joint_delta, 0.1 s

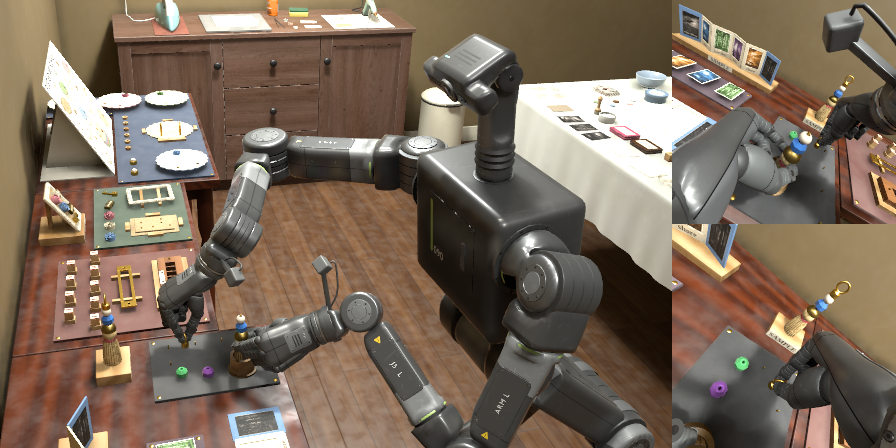R joints 90 40 -90 108 -132 78 -102, 543 -148 858, 0 0 -100, 99 -11 0, 0, tips 15 41 124, 17 50 125, 7 44 67, -10 40 60, -21 40 54. L joints 24 6 -53 124 -23 -77 109, 448 -76 874, 47 -73 -50, -84 -54 0, 8, tips 15 -31 124, 15 -63 125, 6 -44 67, -9 -40 59, -21 -39 54. Torso joints 224. Base. Camera 713 970 1708, -33 -81 -48, -93 36 4

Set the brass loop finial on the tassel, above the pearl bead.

R522524511531542466416500t501506498i501494498m500500498r500501498l500500499 L500500500500500500500492t502479493i503521492m500500497r500499499l500499498 B500500500
